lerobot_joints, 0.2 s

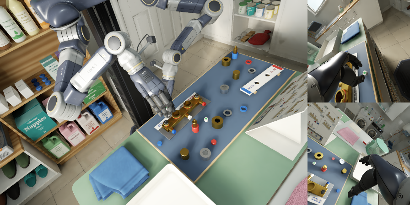R joints 42 68 -66 112 44 -99 51, 493 -154 301, 0 0 -100, 100 0 0, 96, tips 15 -12 123, 21 106 124, 4 106 125, -13 107 122, -28 104 102. L joints 34 63 -120 106 41 -37 19, 322 -27 62, 0 0 -100, -28 96 0, 26, tips 15 -27 124, 24 -68 126, 6 -67 125, -10 -40 66, -21 -39 59. Torso joints 706. Base. Camera 894 -388 780, -62 33 -71, 64 74 -22
{"right_j1.pos": 41.6, "right_j2.pos": 67.9, "right_j3.pos": -65.7, "right_j4.pos": 112.2, "right_j5.pos": 43.7, "right_j6.pos": -98.7, "right_j7.pos": 51.1, "right_grip.pos": 100, "right_thumb_x.pos": 14.9, "right_thumb_y.pos": -12.0, "right_thumb_z.pos": 123.1, "right_index_x.pos": 21.1, "right_index_y.pos": 105.6, "right_index_z.pos": 124.2, "right_middle_x.pos": 3.9, "right_middle_y.pos": 106.3, "right_middle_z.pos": 125.3, "right_ring_x.pos": -12.6, "right_ring_y.pos": 106.7, "right_ring_z.pos": 121.6, "right_little_x.pos": -28.2, "right_little_y.pos": 104.4, "right_little_z.pos": 102.2, "left_j1.pos": 34.1, "left_j2.pos": 62.9, "left_j3.pos": -120.3, "left_j4.pos": 106.4, "left_j5.pos": 41.4, "left_j6.pos": -36.5, "left_j7.pos": 19.5, "left_grip.pos": 27, "left_thumb_x.pos": 15.1, "left_thumb_y.pos": -26.7, "left_thumb_z.pos": 124.1, "left_index_x.pos": 23.8, "left_index_y.pos": -67.8, "left_index_z.pos": 125.8, "left_middle_x.pos": 6.4, "left_middle_y.pos": -67.3, "left_middle_z.pos": 125.0, "left_ring_x.pos": -10.0, "left_ring_y.pos": -40.4, "left_ring_z.pos": 65.9, "left_little_x.pos": -21.2, "left_little_y.pos": -39.5, "left_little_z.pos": 59.0, "t1.pos": 706.5, "forward.pos": 0.0, "left.pos": 0.0, "turn_left.pos": 0.0}

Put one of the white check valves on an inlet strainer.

{"right_j1.pos": 41.6, "right_j2.pos": 67.9, "right_j3.pos": -65.7, "right_j4.pos": 112.2, "right_j5.pos": 43.7, "right_j6.pos": -98.7, "right_j7.pos": 51.1, "right_grip.pos": 100, "right_thumb_x.pos": 14.9, "right_thumb_y.pos": -12.0, "right_thumb_z.pos": 123.1, "right_index_x.pos": 21.1, "right_index_y.pos": 105.6, "right_index_z.pos": 124.3, "right_middle_x.pos": 3.9, "right_middle_y.pos": 106.3, "right_middle_z.pos": 125.3, "right_ring_x.pos": -12.6, "right_ring_y.pos": 106.7, "right_ring_z.pos": 121.6, "right_little_x.pos": -28.2, "right_little_y.pos": 104.3, "right_little_z.pos": 102.2, "left_j1.pos": 34.3, "left_j2.pos": 62.3, "left_j3.pos": -120.7, "left_j4.pos": 105.8, "left_j5.pos": 40.9, "left_j6.pos": -36.1, "left_j7.pos": 19.3, "left_grip.pos": 27, "left_thumb_x.pos": 15.3, "left_thumb_y.pos": -26.2, "left_thumb_z.pos": 124.2, "left_index_x.pos": 23.8, "left_index_y.pos": -68.3, "left_index_z.pos": 125.8, "left_middle_x.pos": 5.9, "left_middle_y.pos": -67.7, "left_middle_z.pos": 125.0, "left_ring_x.pos": -10.1, "left_ring_y.pos": -40.4, "left_ring_z.pos": 65.9, "left_little_x.pos": -21.6, "left_little_y.pos": -39.5, "left_little_z.pos": 58.4, "t1.pos": 706.5, "forward.pos": 0.0, "left.pos": 0.0, "turn_left.pos": 0.0}
